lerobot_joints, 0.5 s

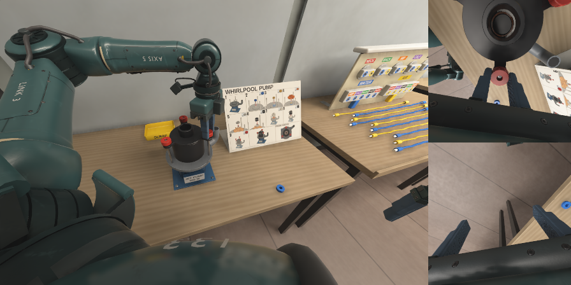R joints -27 133 25 119 -60 65 -138, 383 -279 206, 0 0 -100, 0 100 0, 110. L joints 120 53 -109 111 -72 89 150, 414 230 233, 0 0 -100, 100 8 0, 28. Torso joints 330. Base. Head 29 41. Camera 103 40 506, 66 36 -66, 48 -88 0
{"right_j1.pos": -27.4, "right_j2.pos": 132.6, "right_j3.pos": 25.0, "right_j4.pos": 119.2, "right_j5.pos": -59.9, "right_j6.pos": 65.5, "right_j7.pos": -138.0, "right_grip.pos": 100, "left_j1.pos": 120.2, "left_j2.pos": 53.0, "left_j3.pos": -109.2, "left_j4.pos": 111.4, "left_j5.pos": -71.6, "left_j6.pos": 88.9, "left_j7.pos": 149.8, "left_grip.pos": 26, "t1.pos": 330.4, "forward.pos": 0.0, "left.pos": 0.0, "turn_left.pos": 0.0, "pan.pos": 28.6, "tilt.pos": 41.3}

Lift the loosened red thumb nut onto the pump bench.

{"right_j1.pos": -27.4, "right_j2.pos": 132.6, "right_j3.pos": 25.0, "right_j4.pos": 119.2, "right_j5.pos": -59.9, "right_j6.pos": 65.5, "right_j7.pos": -138.0, "right_grip.pos": 100, "left_j1.pos": 120.2, "left_j2.pos": 53.2, "left_j3.pos": -109.2, "left_j4.pos": 111.5, "left_j5.pos": -72.1, "left_j6.pos": 88.9, "left_j7.pos": 149.8, "left_grip.pos": 36, "t1.pos": 330.4, "forward.pos": -0.1, "left.pos": 0.0, "turn_left.pos": 0.0, "pan.pos": 28.5, "tilt.pos": 41.3}
